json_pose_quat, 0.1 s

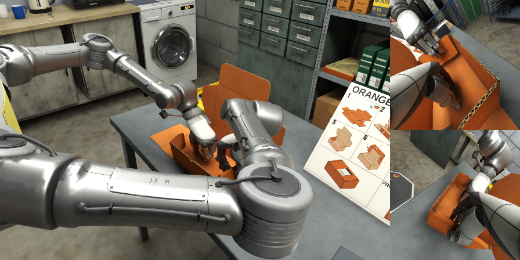R 607 -136 61, 1 -10 -99, -8 99 -10, 26, tips 15 26 133, 25 67 134, 7 68 133, -11 47 60. L 607 19 2, 1 0 -100, -12 99 0, 0, tips 19 -43 119, 21 -54 120, 6 -47 73, -11 -43 66. Base. Camera 155 -675 667, 44 71 -55, 84 -54 -3
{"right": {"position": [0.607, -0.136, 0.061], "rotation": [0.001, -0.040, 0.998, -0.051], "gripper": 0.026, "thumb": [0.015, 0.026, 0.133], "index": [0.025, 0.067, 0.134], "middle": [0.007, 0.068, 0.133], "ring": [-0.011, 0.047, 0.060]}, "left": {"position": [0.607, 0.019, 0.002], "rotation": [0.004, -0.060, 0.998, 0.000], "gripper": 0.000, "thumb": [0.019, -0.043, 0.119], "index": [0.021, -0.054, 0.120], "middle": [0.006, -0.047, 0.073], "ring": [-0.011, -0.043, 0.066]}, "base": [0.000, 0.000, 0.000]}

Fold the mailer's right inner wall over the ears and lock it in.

{"right": {"position": [0.608, -0.135, 0.061], "rotation": [-0.002, -0.041, 0.999, 0.030], "gripper": 0.011, "thumb": [0.016, 0.032, 0.132], "index": [0.025, 0.066, 0.133], "ring": [-0.011, 0.047, 0.061]}, "left": {"position": [0.605, 0.022, -0.010], "rotation": [0.002, -0.060, 0.998, 0.000], "thumb": [0.019, -0.050, 0.118], "index": [0.022, -0.048, 0.118], "middle": [0.006, -0.047, 0.070], "ring": [-0.011, -0.044, 0.063]}}
